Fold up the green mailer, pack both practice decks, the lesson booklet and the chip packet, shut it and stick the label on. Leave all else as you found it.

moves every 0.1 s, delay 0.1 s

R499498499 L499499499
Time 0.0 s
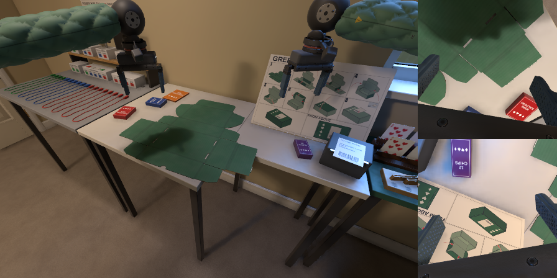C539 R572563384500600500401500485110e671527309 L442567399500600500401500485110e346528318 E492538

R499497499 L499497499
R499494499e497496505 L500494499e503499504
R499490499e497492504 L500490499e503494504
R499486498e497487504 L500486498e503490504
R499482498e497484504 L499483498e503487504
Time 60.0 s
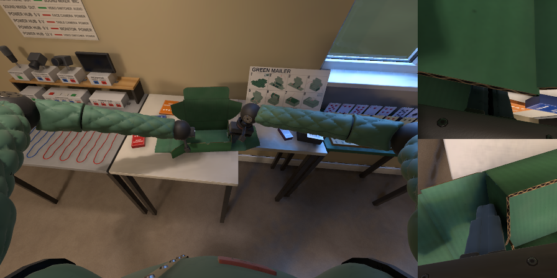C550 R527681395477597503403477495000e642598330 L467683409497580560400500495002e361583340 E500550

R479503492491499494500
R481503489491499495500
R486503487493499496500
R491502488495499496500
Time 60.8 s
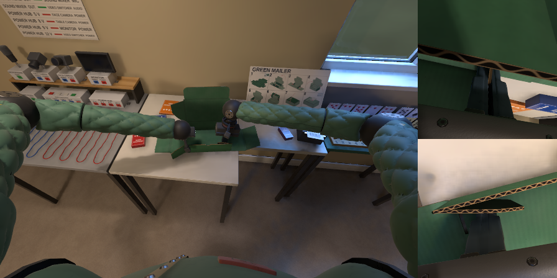C550 R517683390487598486401486496000e631600337 L467683409497580560400500495002e361583340 E500550

R507497507504501503500
R514495513508501505500
R523493513512501507500e524497483
R527491510513501507500e529494479
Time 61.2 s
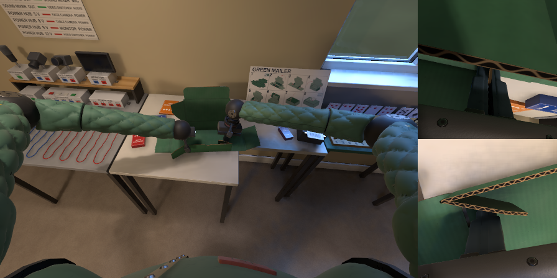C551 R520682392483598491402483496000e635599335 L467683409497580560400500495002e362583340 E500550

R530478507508501503500e526487484
R532466507502501498500e519481492
R538469510500500496500e516480494
R547481511499500495500e517483491
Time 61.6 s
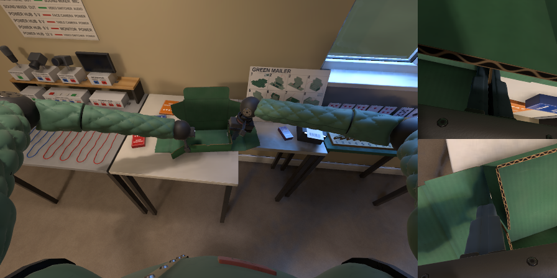C550 R533673397480598503402480495000e649591327 L467683409497580560400500495002e361583340 E500550

R551492511499500495500e516488489
R552497511499500495500e514491489
R553501511499500495500e513492489
R549507510499500495500e509495492
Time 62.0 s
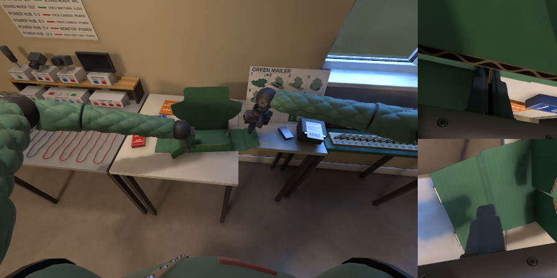C550 R552670402485599502401485495000e655587322 L467683409497580560400500495002e361583340 E500550

R534524507499500495500
R519537504499500495500
R505529500
R501511500
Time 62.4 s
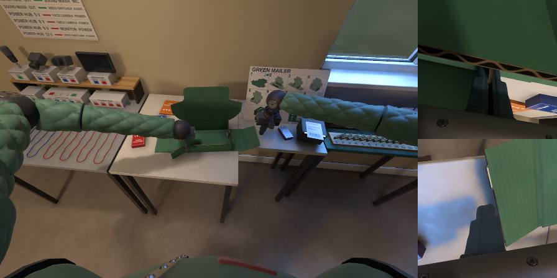C550 R567679405492600500400492495000e657587319 L467683410497580560400500495002e361583340 E500550

hold
hold
hold
hold
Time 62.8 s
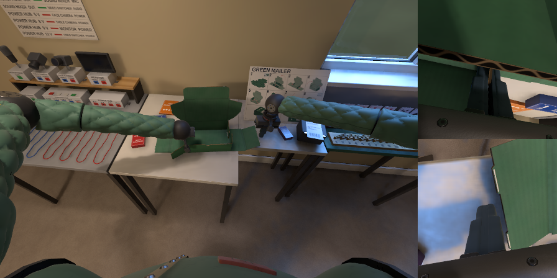C550 R568682405493600500400493495000e657589319 L467683409497580560400500495002e361583340 E500550

R498499500
hold
R498498499
hold
hold
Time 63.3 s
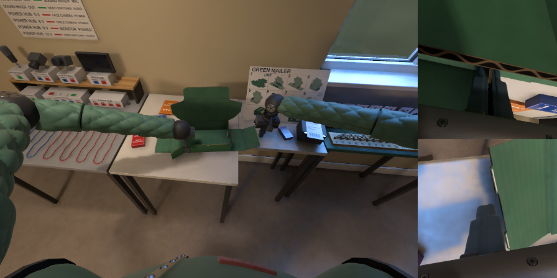C550 R567682405493600500400493495000e657589319 L467683409497580560400500495002e361583340 E500550

hold
R494507503499499504500
R489512505499498509500
R484505503499499514500
R482491500500500515500
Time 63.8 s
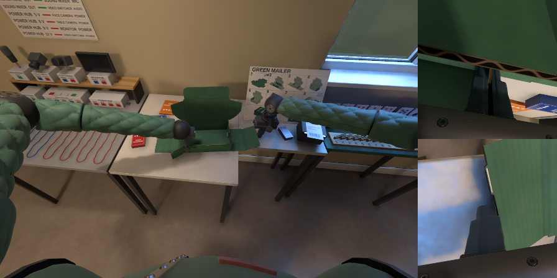C550 R565685406487599499401487494000e656591320 L467683409497580560400500495002e361583340 E500550

R474488498500500512500e496505502
R467492497500500508500
R468494498499500507500
R474495498499500508500
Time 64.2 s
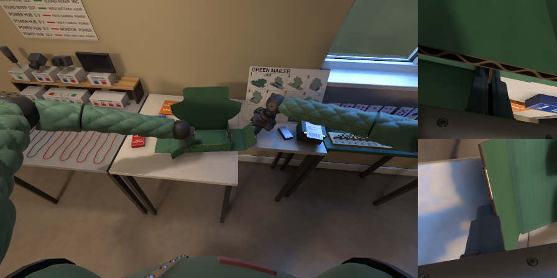C550 R556681407470596499405470494000e655593319 L466683410497580560400500495002e360583340 E500550

R480493498499500511500
R482488498499500513500
R478479497500500510500
R476472497500500504512
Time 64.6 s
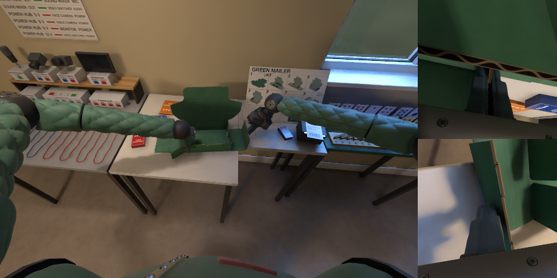C550 R548678406457590497410457495000e655596318 L466683410497580560400500495002e361583340 E500550

R472473497500500498500e487492518
R472478498500500493535
R473484498501500489500
R476488498501500486522
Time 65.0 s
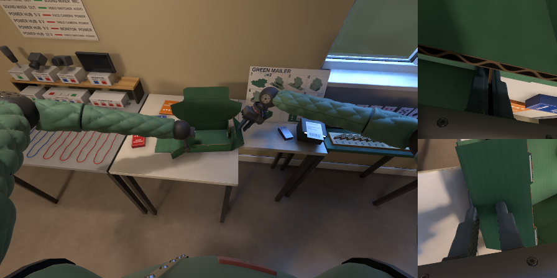C550 R537667405460592497409460495035e650592325 L467683409497580560400500495002e361583340 E500550

R479492498501500485500
R481495498502500484515
R483498499506500480500
R486502500510501478511
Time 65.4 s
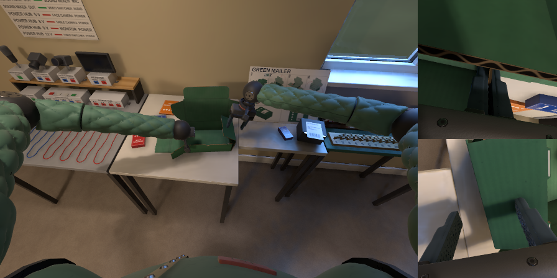C550 R529665405481598500402481494070e640588336 L467683409497580560400500495002e361583340 E500550

R490507500513501484500
R493513501515501492507e488503508 L501504498
R496518501515500498500 L501501498
R496520501515500500478 L501499498500500500500
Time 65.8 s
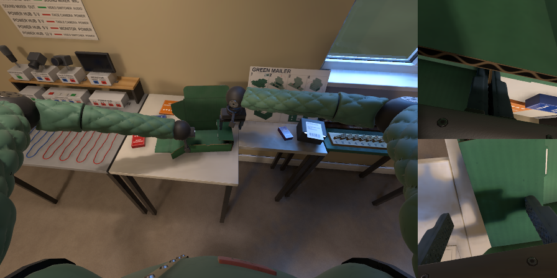C550 R525668405499599516400500494087e636587339 L467683409497580560400500495002e362583340 E500550

R496522501516500501500 L501498499499500500500
R496520501516500501460 L501497499497500500500
R498519500516500500460 L500497499497500500500
R500516501514500499460 L500497499498500500500
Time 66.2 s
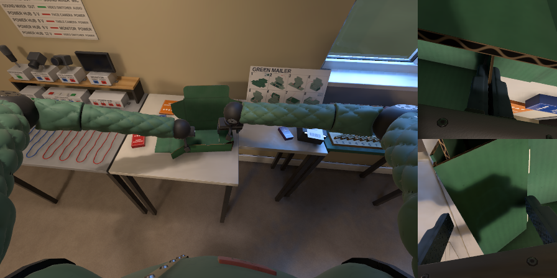C551 R523676406498593537400500494087e636593336 L467682409497581558400500495002e361582339 E500550

R504511500509500495500e493508502 L500498499499500500500
R510508500504500489460e487500509 L498498501500499500500
R513507501502500485490e483498513
R513506501501501485490
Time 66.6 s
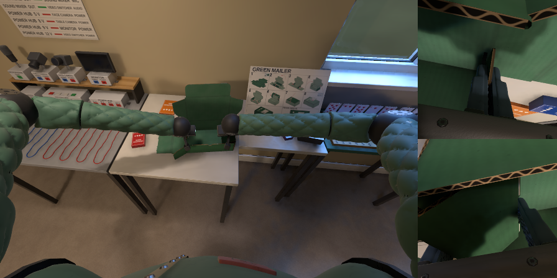C551 R523681406503587550400507493062e634596337 L468682409500583556400501498002e361581340 E500550

R508503499501501490472
R505503499501501495500
R504503498
R503504499
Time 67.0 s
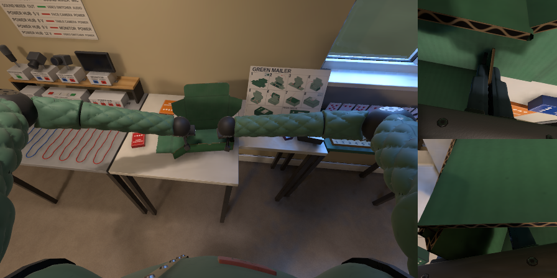C551 R526683406514585550402520493029e632595339 L467682409498583556400501496002e361581339 E500550

R502506500
R503509500
R503513500
R504515500501501498510
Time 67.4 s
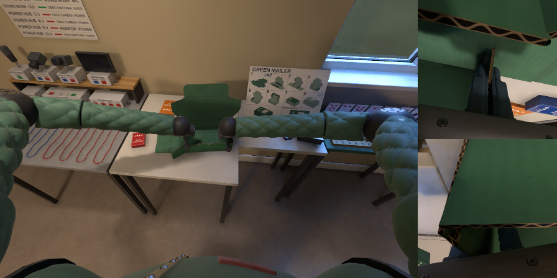C550 R527684407513585551402519493021e632596339 L467682410497583555400500495002e361581340 E500550

R503516500
R503517500
R503516501
hold
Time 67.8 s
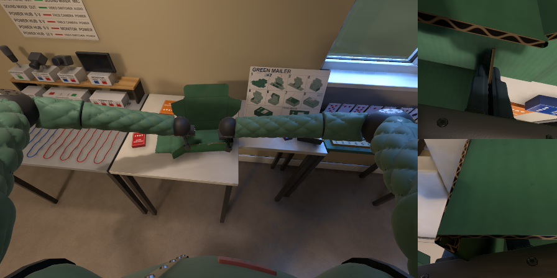C550 R527686407514586549402520493031e632597339 L467682410497583556400500495002e362582341 E500550

R503515502504500499490
R502515502
R503515502
hold
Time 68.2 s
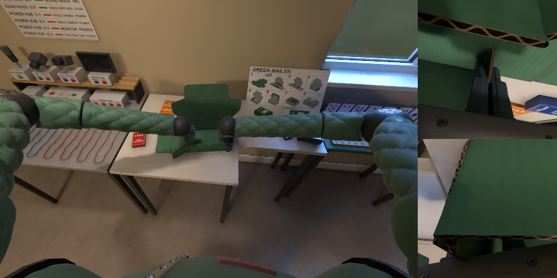C550 R527686407514587547402520493024e631597340 L467682410497583556400500495002e362582341 E500550

hold
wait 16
R502507502505500498510e494504502
R500500502505500498504e494501503
R499494502
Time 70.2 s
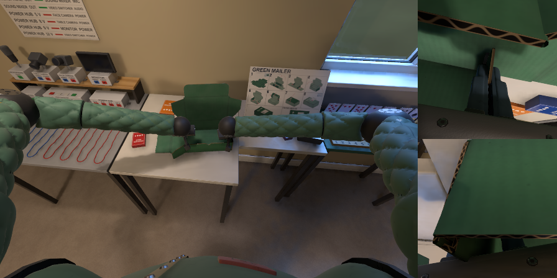C550 R527686407514587547402520493024e631597340 L467682410497583556400500495002e362582341 E500550

R498490501505500499492
R498491500 L502499498
hold
hold
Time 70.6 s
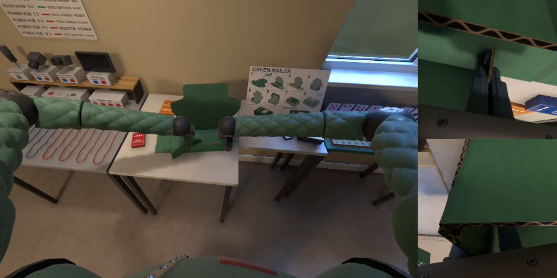C551 R527684406514586549402520493020e632596338 L467682409497583556400501494002e361582339 E500550

hold
R499500500
R500502500
R500503500
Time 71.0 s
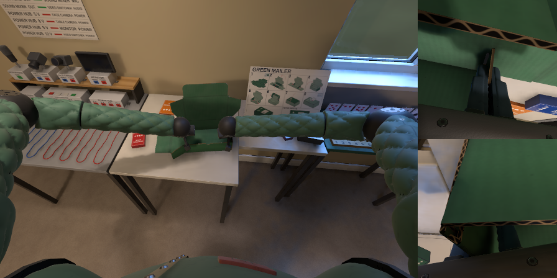C551 R527684406513585550402519493019e632596338 L467682409497582556400501494002e361582340 E500550

R501504500
R502506500
R503508500
R503512500
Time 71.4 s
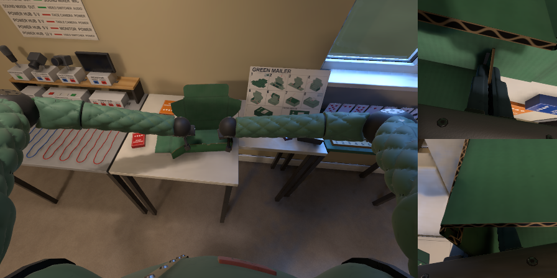C551 R527685406513586550402519493019e632596338 L467682409497583556400500494002e362582340 E500550

R504514500501501497510e491507504
R504516500e490507504
R504517500e491509503
R504516500502501498500e492509502
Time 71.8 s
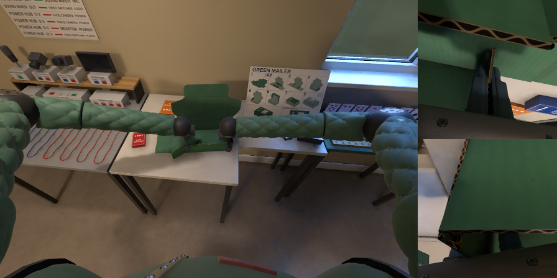C550 R527686407513586550402519493028e632596339 L467682410497583556400500494002e362582341 E500550

Re493509501
R504514501503501499492
hold
hold
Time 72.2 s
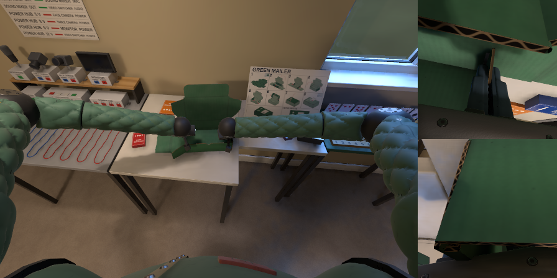C550 R527686407515586549402520493029e631596340 L467682410497583556400500494002e362582341 E500550

R504514501503500499500
hold
hold
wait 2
R499505501503500507500 L502498499500501500522
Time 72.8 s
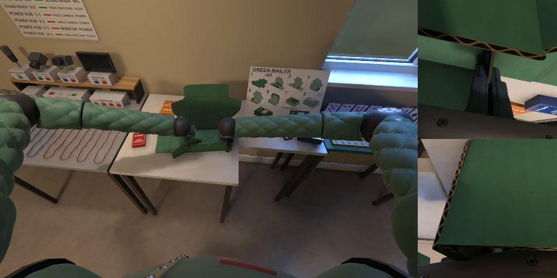C550 R527686407515586548402520494023e631597340 L467682410497583556400500494002e362582341 E500550

R495497500502500514496 L502497498
R495497500503500515500 L502493496
R497500500502499512496 L500485491499500500500
R498503499501499507496 L500466485493500499500e494478501
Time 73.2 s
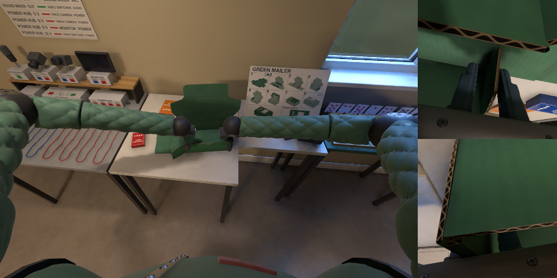C551 R525685406500587549400503494018e636598334 L467680408497583556400500495024e360580339 E500550

R500504499 L498450480486500498500e490463501
R500504499502500501496 L492443477482500498500e486460497
L485453475481500498540e483466492
R500504499501499500497 L471484477481500499540
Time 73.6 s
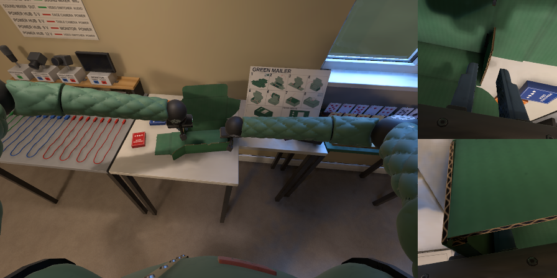C550 R525685407498587549400501495013e637599334 L465662400499592539400501495024e356569339 E500550

L458515480481500499540
R500504499502500500497 L450535482481500498540
L452539485482500498540e483514482
L463546488485500499539e495518492
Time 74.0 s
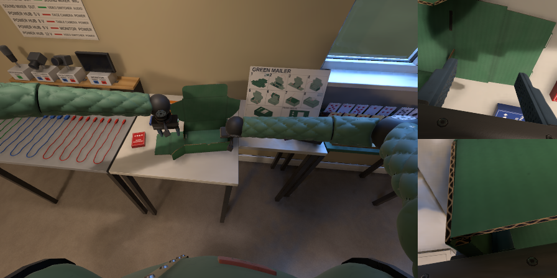C550 R525685407497587549400500494010e638598334 L448668393502599514400503495081e345566330 E500550

R501504499502501500497 L478551492489500499500e506521502
L490543495494500500500
L497527498
L501514499500500500500
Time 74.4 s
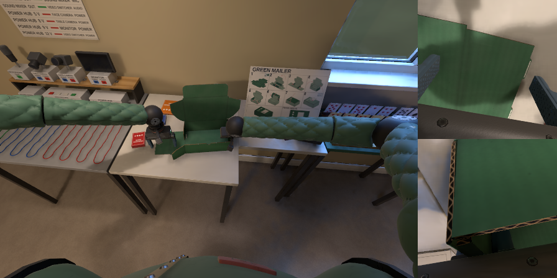C551 R525685407497587549400500494010e638598333 L440687390503600501400503494109e344572328 E500550

L501507499
R500504499 L500504499
L500505499500500500496
L501505499
